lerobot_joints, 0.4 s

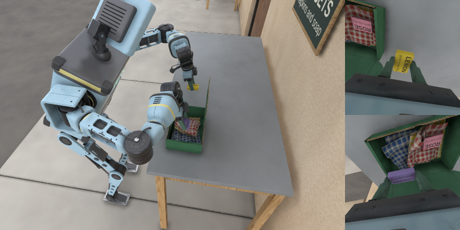R joints 116 27 -83 111 70 -94 83, 510 -74 147, 34 0 -94, 0 100 1, 65. L joints 119 48 -85 116 79 -89 67, 513 211 153, 27 0 -96, -1 100 0, 41. Torso joints 387. Base. Camera 582 -837 973, -12 69 -71, 98 17 0
{"right_j1.pos": 116.0, "right_j2.pos": 26.7, "right_j3.pos": -83.0, "right_j4.pos": 111.1, "right_j5.pos": 70.4, "right_j6.pos": -93.8, "right_j7.pos": 82.7, "right_grip.pos": 59, "left_j1.pos": 119.2, "left_j2.pos": 48.4, "left_j3.pos": -84.6, "left_j4.pos": 115.5, "left_j5.pos": 78.5, "left_j6.pos": -89.3, "left_j7.pos": 67.1, "left_grip.pos": 38, "t1.pos": 387.2, "forward.pos": 0.0, "left.pos": 0.0, "turn_left.pos": 0.0}

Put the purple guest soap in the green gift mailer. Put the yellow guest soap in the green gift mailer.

{"right_j1.pos": 116.1, "right_j2.pos": 26.7, "right_j3.pos": -83.0, "right_j4.pos": 111.1, "right_j5.pos": 70.4, "right_j6.pos": -93.9, "right_j7.pos": 82.8, "right_grip.pos": 57, "left_j1.pos": 119.2, "left_j2.pos": 48.5, "left_j3.pos": -84.6, "left_j4.pos": 115.6, "left_j5.pos": 78.5, "left_j6.pos": -89.2, "left_j7.pos": 67.1, "left_grip.pos": 35, "t1.pos": 387.2, "forward.pos": -0.3, "left.pos": -18.2, "turn_left.pos": 0.0}
